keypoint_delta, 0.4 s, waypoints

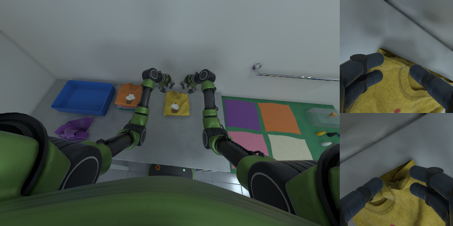R 127 701 573, -11 97 21, 86 20 -46, 31, tips 0 -24 145, 12 23 147, -12 23 147. L -18 701 578, 13 97 20, 92 -20 35, 30, tips 0 24 145, 12 -23 147, -12 -23 146. Base. Head 5 62. Camera 784, 0 88 47, 100 0 0

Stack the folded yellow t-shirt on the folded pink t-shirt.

R500500498496499502504501498t500498500i500502500m500502500 L500500501504499500496501496t500503501i500497500m500497501 B500500500
